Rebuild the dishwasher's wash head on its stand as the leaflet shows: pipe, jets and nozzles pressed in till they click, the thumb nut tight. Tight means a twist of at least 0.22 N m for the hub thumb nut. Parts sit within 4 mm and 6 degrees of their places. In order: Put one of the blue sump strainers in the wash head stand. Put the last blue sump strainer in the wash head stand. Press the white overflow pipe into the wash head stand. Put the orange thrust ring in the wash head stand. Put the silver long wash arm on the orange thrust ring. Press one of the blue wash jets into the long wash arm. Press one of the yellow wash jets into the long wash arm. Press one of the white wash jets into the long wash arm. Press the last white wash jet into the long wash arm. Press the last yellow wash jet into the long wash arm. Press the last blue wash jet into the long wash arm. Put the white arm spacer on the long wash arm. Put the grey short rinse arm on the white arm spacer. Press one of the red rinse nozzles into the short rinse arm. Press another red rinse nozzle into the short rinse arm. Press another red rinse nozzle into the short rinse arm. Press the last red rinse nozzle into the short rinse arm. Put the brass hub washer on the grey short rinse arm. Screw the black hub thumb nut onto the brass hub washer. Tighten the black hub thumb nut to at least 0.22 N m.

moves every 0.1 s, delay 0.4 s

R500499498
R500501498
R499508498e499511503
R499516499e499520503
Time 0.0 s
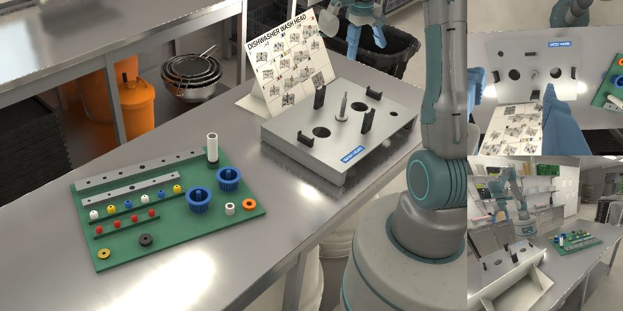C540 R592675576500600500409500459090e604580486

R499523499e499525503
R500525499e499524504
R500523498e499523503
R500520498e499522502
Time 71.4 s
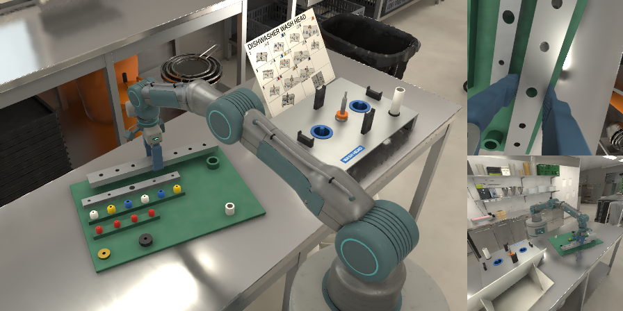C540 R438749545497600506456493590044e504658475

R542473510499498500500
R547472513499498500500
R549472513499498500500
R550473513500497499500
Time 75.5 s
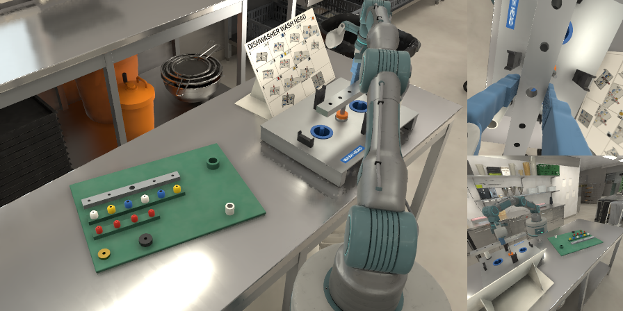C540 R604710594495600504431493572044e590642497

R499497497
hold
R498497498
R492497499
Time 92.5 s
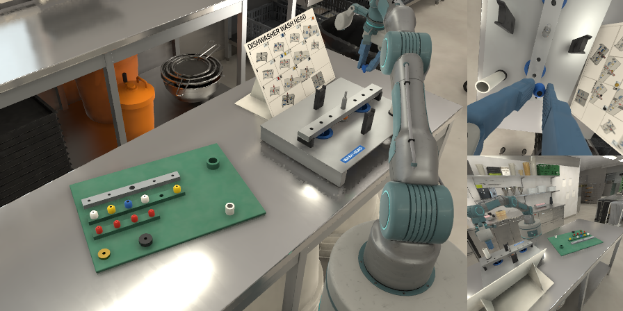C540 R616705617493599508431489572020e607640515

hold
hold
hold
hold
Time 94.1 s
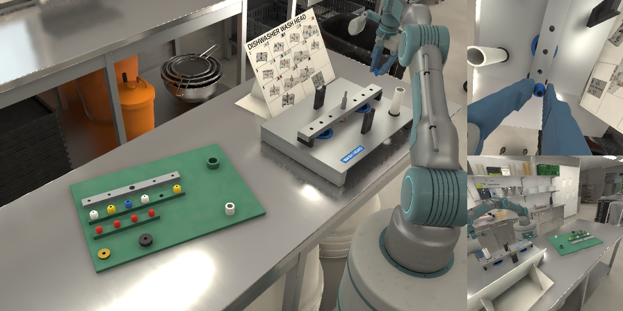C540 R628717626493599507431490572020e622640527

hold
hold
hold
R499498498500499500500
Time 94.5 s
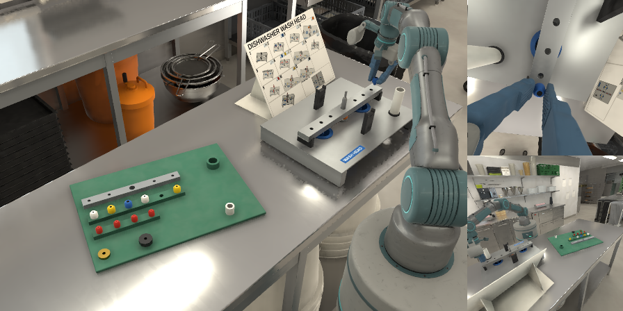C540 R628724626493599508431490572020e622642528

R497499496
R493500492
R491500490
R493501491
R496502494
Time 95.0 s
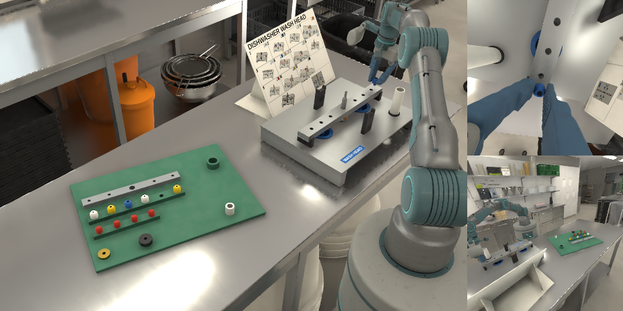C540 R628724626493599508431489572020e622642528

R499504497
R499504498
R500504498
R500504498
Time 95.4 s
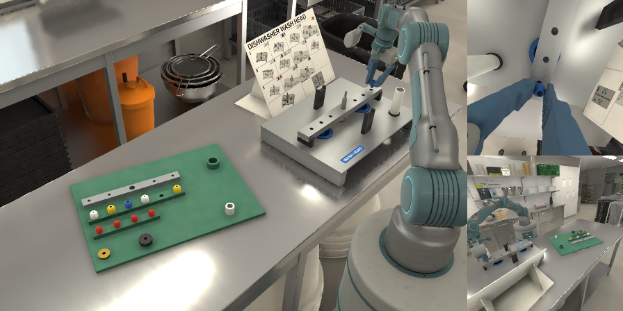C540 R625726623493599508431489571020e621638526

R500505498
R499505498
R499505498
R499503498
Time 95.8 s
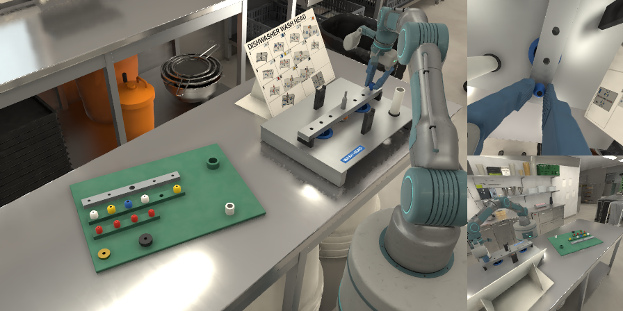C540 R625728623493599507431490571020e620639526

R499504498
hold
hold
R499500498
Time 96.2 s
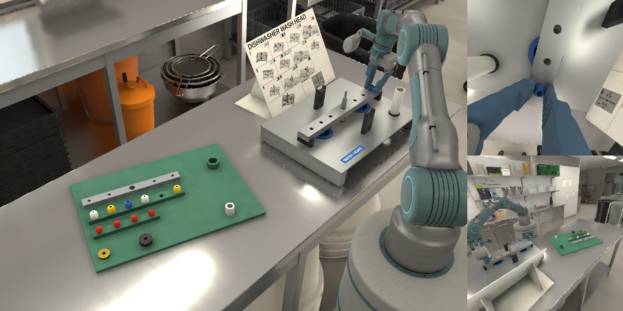C540 R625730623493599508431489571020e621639527

R499496498
R499495498
hold
hold
R500498498
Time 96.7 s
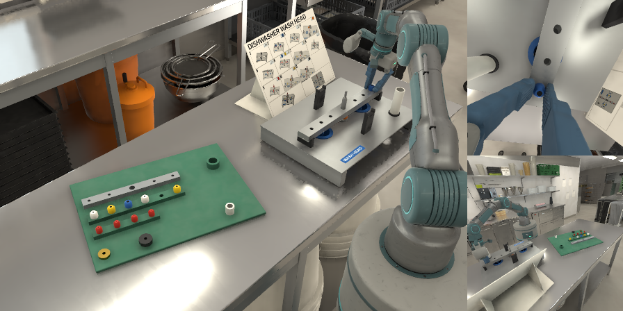C540 R625730623493599508431489571020e621640527

R500500498500500500515
R500500498500500500513
hold
hold
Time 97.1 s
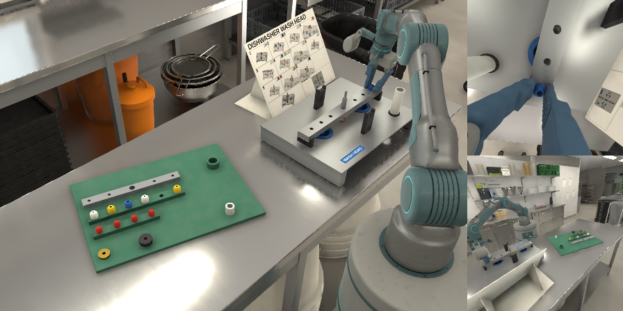C540 R625730623493599508431489571020e621639526

R499497498
R498489499
R497480499
R493470496
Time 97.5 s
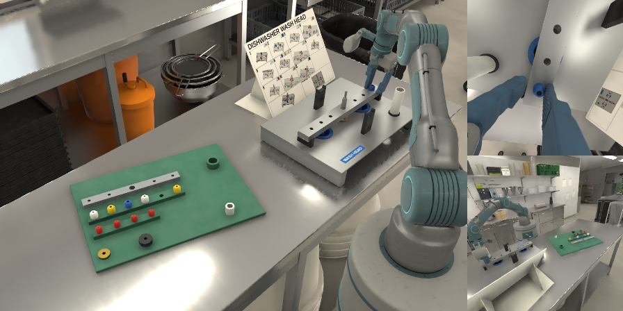C540 R625730623492599508431489571033e621639527

R487466490
R475466483
R465471476
R458477472
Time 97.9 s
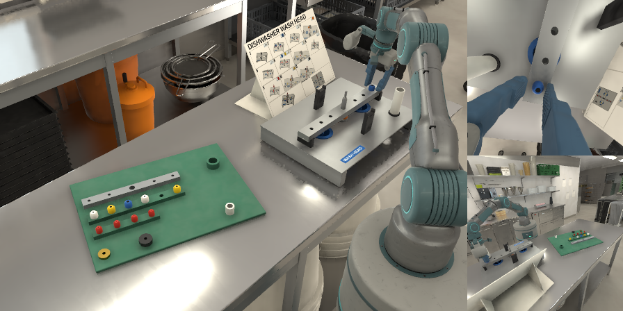C540 R625726623493599508431489571033e620638526

R456484469
R455489469
R455492469
R455494469
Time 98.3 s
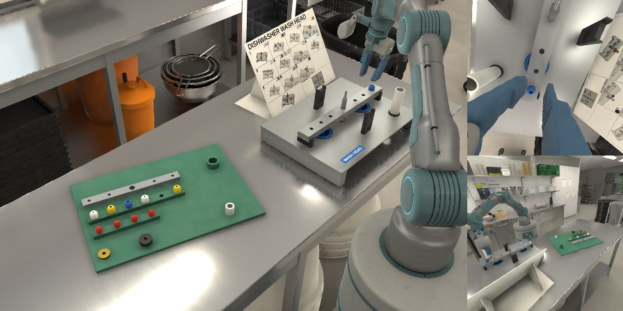C540 R617715619493599508431489571033e615626519

R454496468
R454498468
R454500468
R454501469
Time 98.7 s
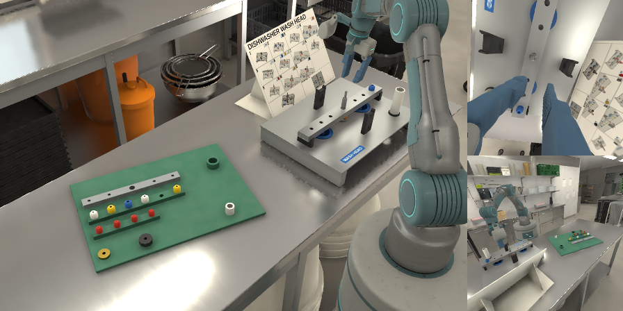C540 R596708605493599508431489571033e606614509

R454502469
R454503469
R455503468
R455505469
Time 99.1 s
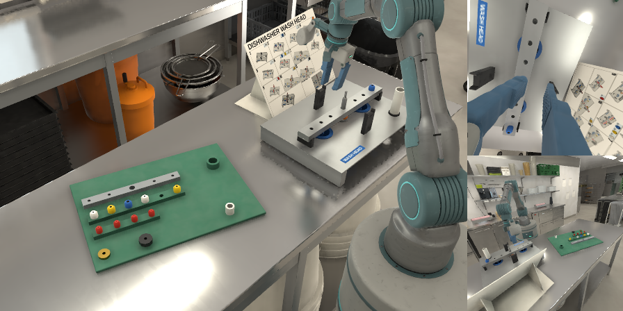C540 R577708592493599508431489571033e598607501

R455505469
R455506470
R456507469
R456508469
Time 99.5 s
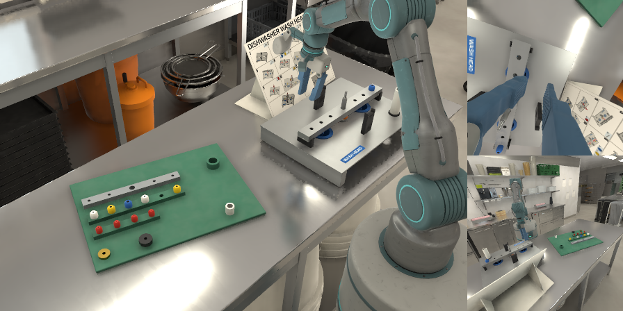C540 R557710579493599508431489572033e590603494

R456509469
R456510470
R456510471
R456511470
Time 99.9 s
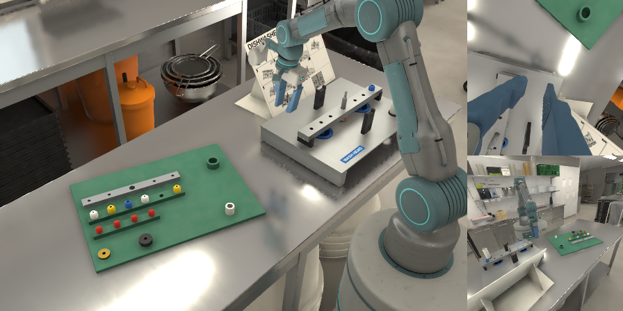C540 R540713568493599508431489572033e582602489

R457512470
R457512470500500500500
R457513471
R457514471
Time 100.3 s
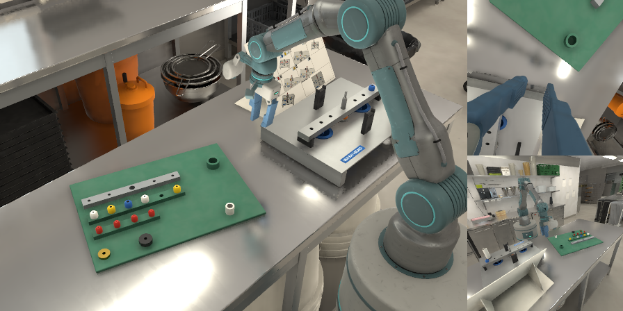C540 R518718555493599508431489572033e572604485

R458515471
R459515471
R459517471
R459518472
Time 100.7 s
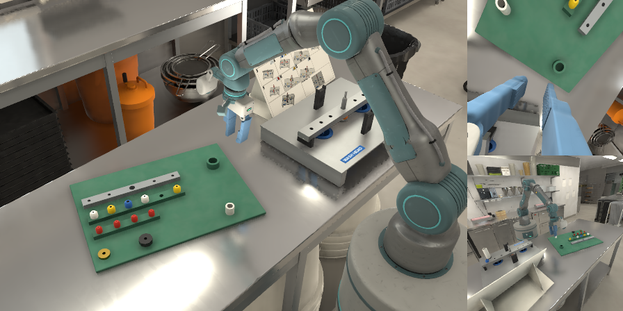C540 R499724542494599508431490572033e561608482

R460519472
R463518474
R469516478
R478512484
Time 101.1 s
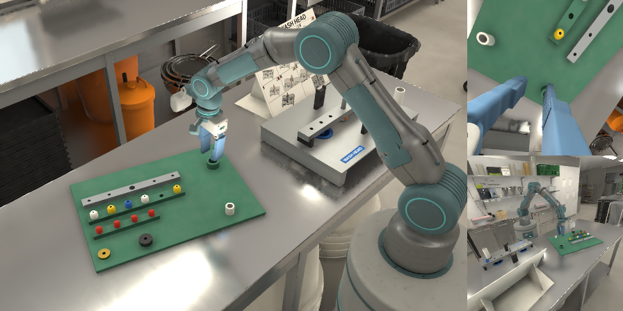C540 R482730531494600508431490572033e549615478

R486508490
R493504494
R497501496
R499500498
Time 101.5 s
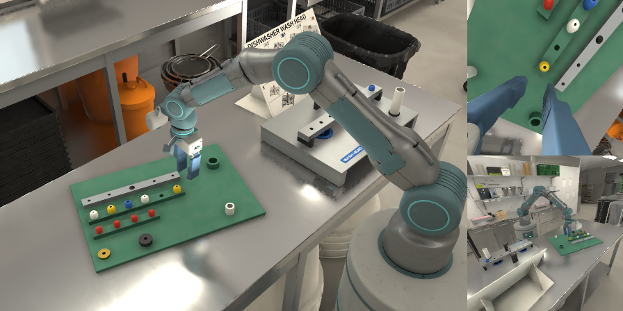C540 R463739519494600508431490572033e539625475

hold
hold
R502498500
hold
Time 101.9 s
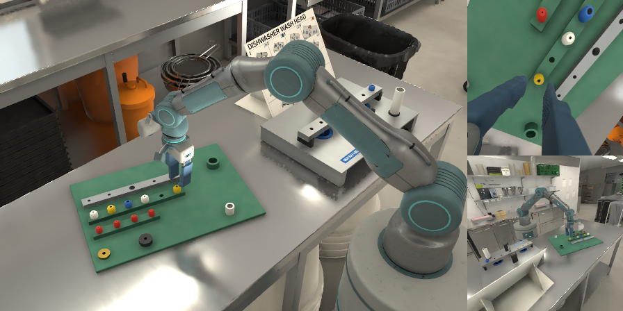C540 R459742516493599508431490572033e535628474

hold
R502498500
R504498501
hold
R503498500
hold
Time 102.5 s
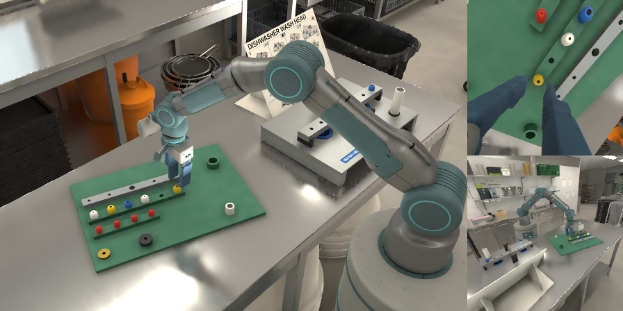C540 R459742516493599508431490572033e535628474

hold
R499506497
R496514496
R497518496
R499516497
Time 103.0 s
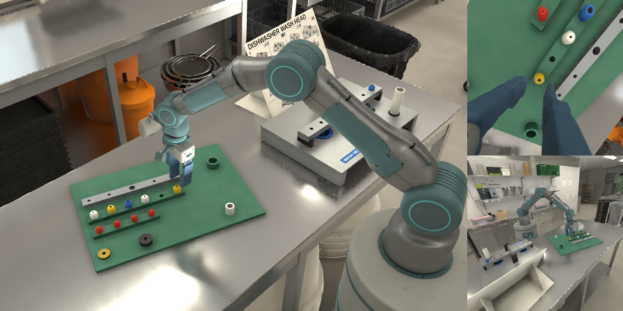C540 R459742517493599508431490572033e536628474

R502512497
R503508497
R503504498
hold
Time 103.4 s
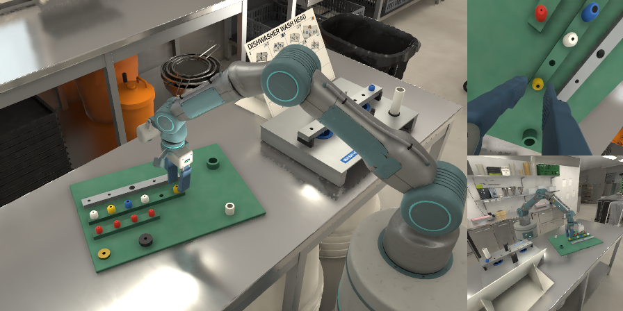C540 R458747516493599508431490572033e533631474

hold
R501499499500500500467
hold
hold
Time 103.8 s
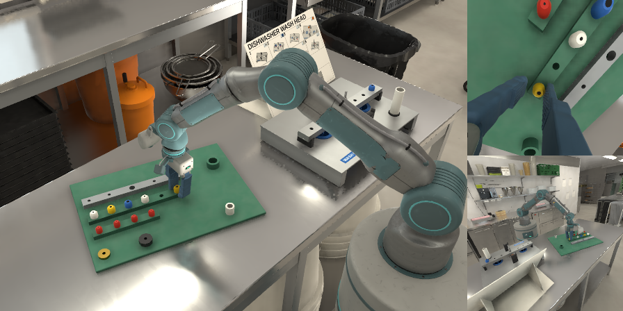C540 R458752515493599508431490572033e532633474

R502498500
hold
hold
R501497500
R501493500
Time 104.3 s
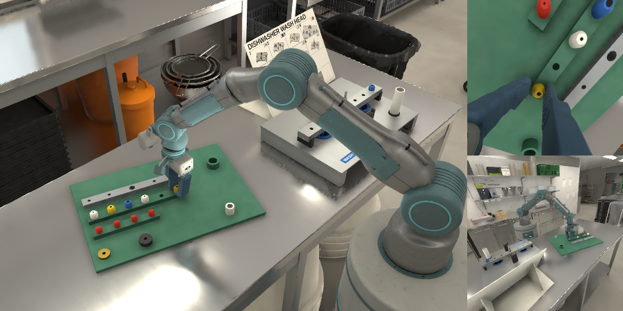C540 R458752515493599508431490572021e532633474

R502488499
R502485499
R501486499
R501491500
hold
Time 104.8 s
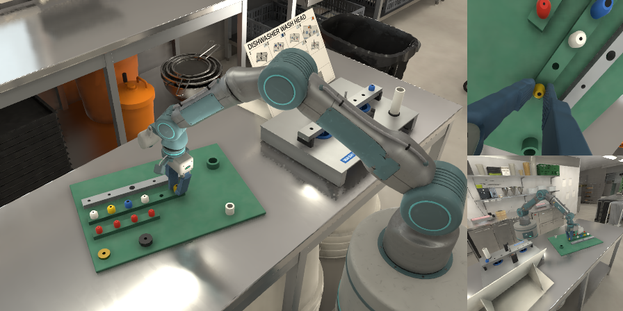C540 R458751515493599508431490572020e533633474

hold
R501498499
hold
hold
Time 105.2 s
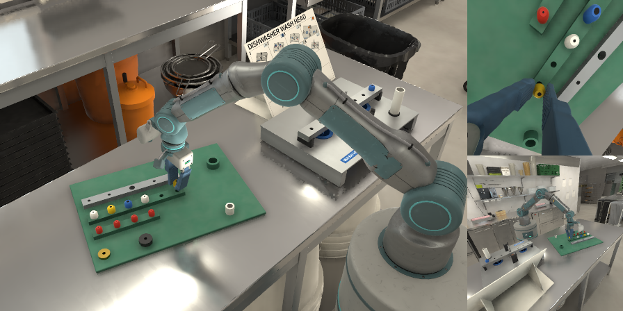C540 R458747515493599508431490572020e534630474

hold
hold
R501498499
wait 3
R510496505
R520493512
R532489519
R540486524
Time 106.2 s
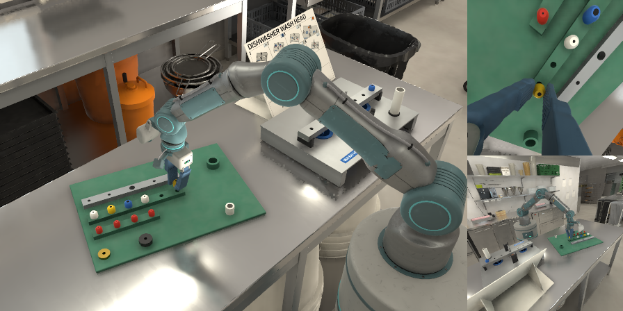C540 R458746515493599508431490572020e534630474

R544483527
R546481528
R547481529
R547481529
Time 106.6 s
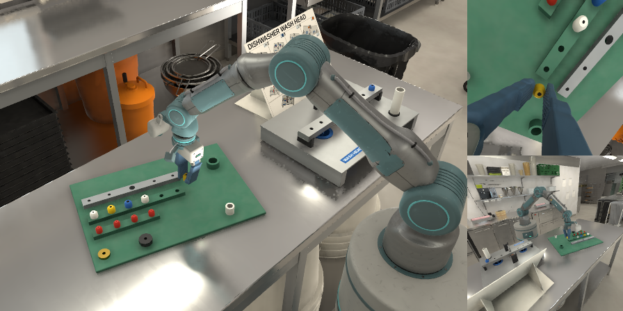C540 R467744521493599508431489572020e538626476

R546480528
R546480528
R547480528
R547480529
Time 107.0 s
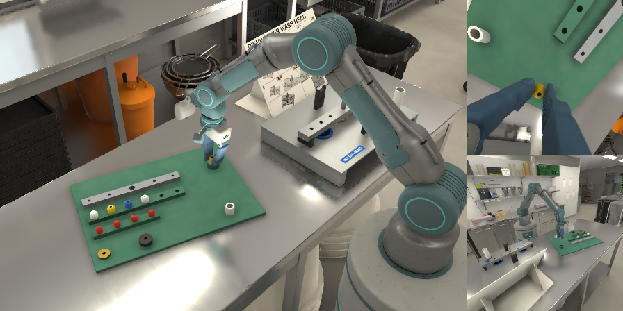C540 R487737533492599508431489572020e550616480

R546480529
R546481528
R546480529
R547480529
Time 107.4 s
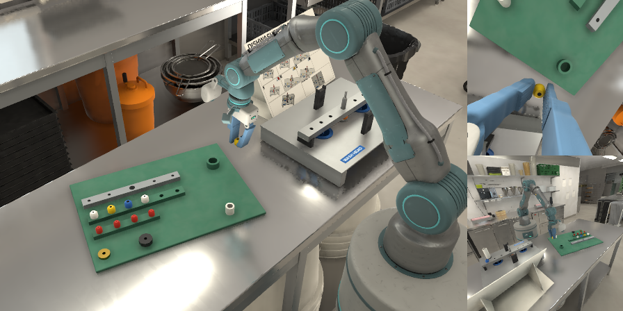C540 R506729545493599508431489571020e563609484

R547481529
R546482529
R546482529
R547483528
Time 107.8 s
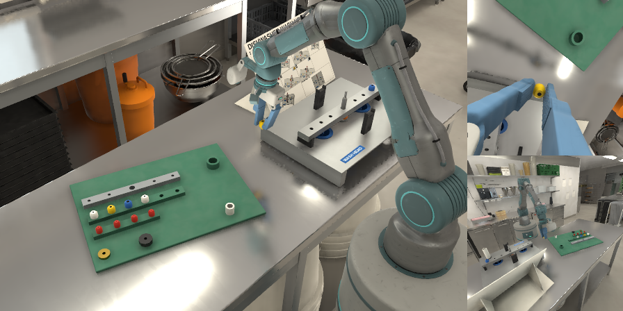C540 R526721558493599508431489571020e574604487

R547484529
R547485529
R547487529
R547488529
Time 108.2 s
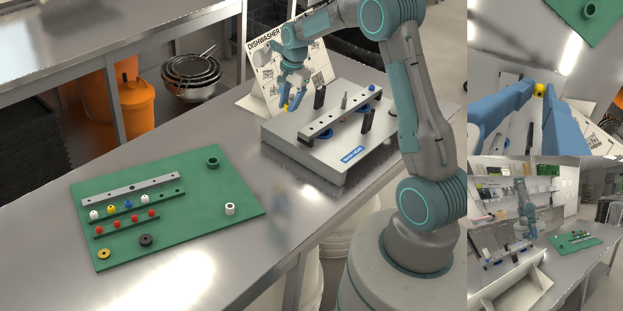C540 R546713570493599508431489571020e584602490

R547490529
R547491529
R547495530
R547497530
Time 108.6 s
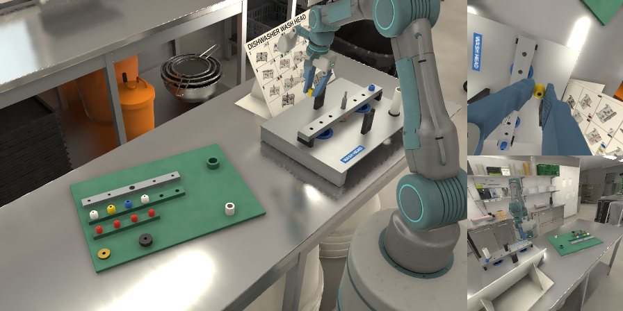C540 R566708583493599507431490571020e593603494

R547502529
R547506529
R546513528
R543519527
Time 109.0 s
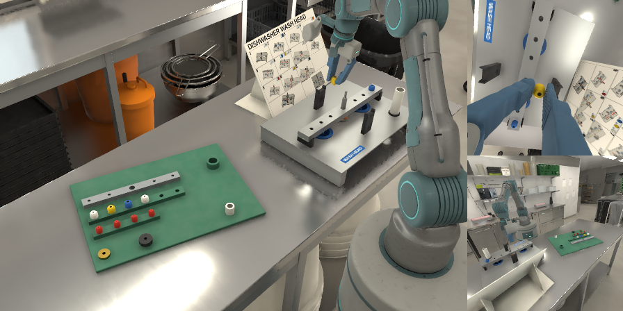C540 R586705596493599507431490571020e601607501

R538526523
R531530519501500500500
R522528513
R513522508
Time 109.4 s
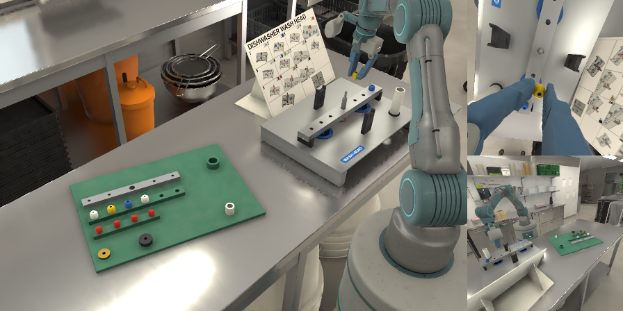C540 R606709609493599507431490572020e610616511

R506513503
R502506500
hold
hold
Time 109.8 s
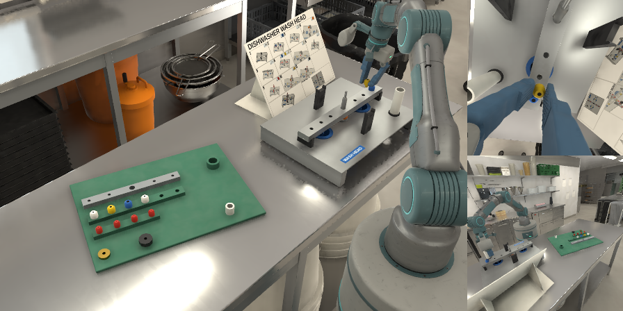C540 R619722617492599507431489571020e617628520

hold
hold
hold
R498499498
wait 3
R495499494
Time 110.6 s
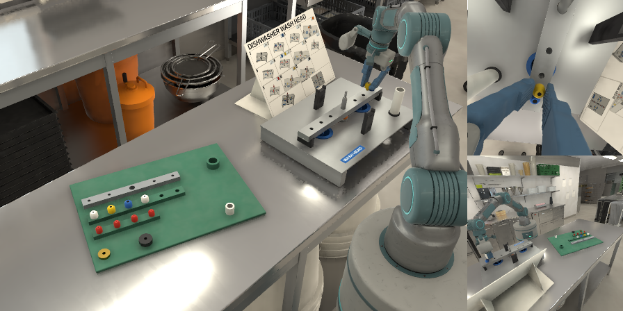C540 R620725617493599508431489571020e618630522

R491500490
R491500490
R494500493
R497503496
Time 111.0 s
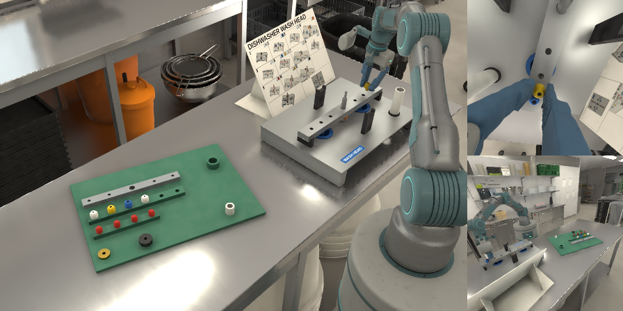C540 R619725617493599508431489571020e617630522

R498504497
R499504498
R499503498
R500505499
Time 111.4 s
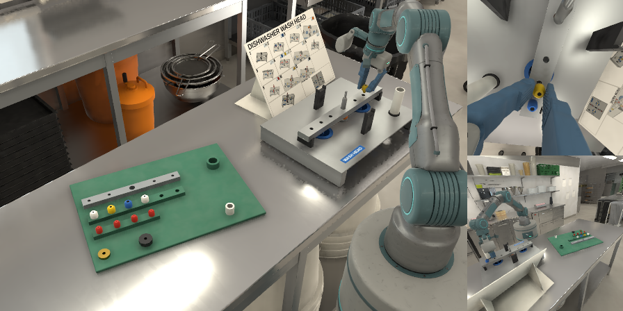C540 R617725615493599508431489571020e616627520

R500505499
R499505499
R499504498
R499503498
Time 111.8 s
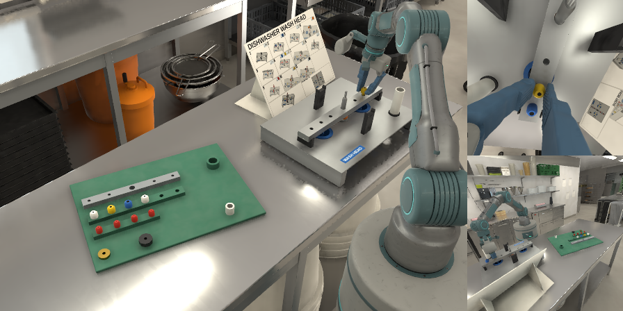C540 R616727614493599508431489571020e616628520

R499504498
hold
hold
R499499499
